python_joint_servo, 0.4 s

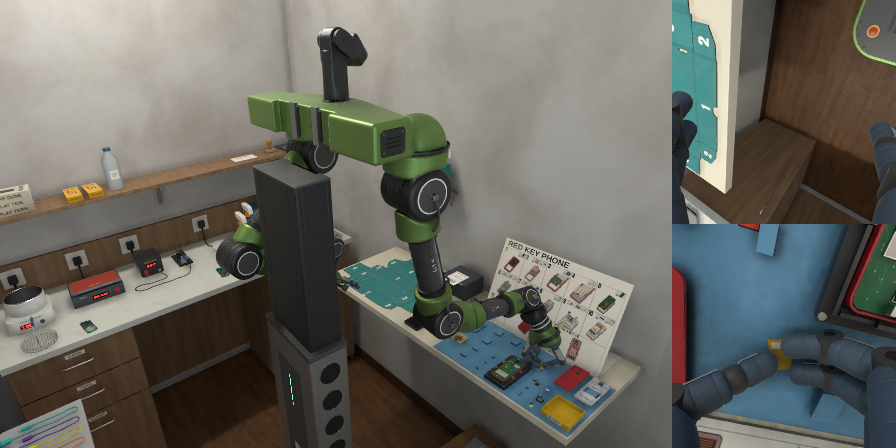R joints 5 7 76 -40 -67 -105, 522 -327 902, 1 -2 -100, -37 93 -2, 4, tips 0 -13 129, 12 7 130, -12 10 131. L joints 8 -56 137 0 -94 0, 160 232 1010, 45 6 -89, -88 -13 -45, 126, tips 0 75 145, 12 -74 147, -12 -74 147. Torso joints 831. Base. Camera -588 -930 1931, 49 77 -41, 83 -56 -6
right.servo_j([0.086, 0.114, 1.330, -0.697, -1.171, -1.840])
right.gripper.move(0.004)
right.move_thumb(0.000, -0.013, 0.129)
right.move_index(0.012, 0.007, 0.130)
right.move_middle(-0.012, 0.010, 0.131)
left.servo_j([0.137, -0.978, 2.392, 0.001, -1.643, 0.005])
left.gripper.move(0.126)
left.move_thumb(0.000, 0.075, 0.145)
left.move_index(0.012, -0.074, 0.147)
left.move_middle(-0.012, -0.074, 0.147)
torso.move(0.831)
base.move(0.000, 0.000, 0.000)

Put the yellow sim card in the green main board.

right.servo_j([0.084, 0.108, 1.365, -0.688, -1.196, -1.860])
right.gripper.move(0.001)
right.move_thumb(0.000, -0.009, 0.128)
right.move_middle(-0.012, 0.007, 0.130)
left.servo_j([0.131, -0.978, 2.392, 0.001, -1.643, 0.010])
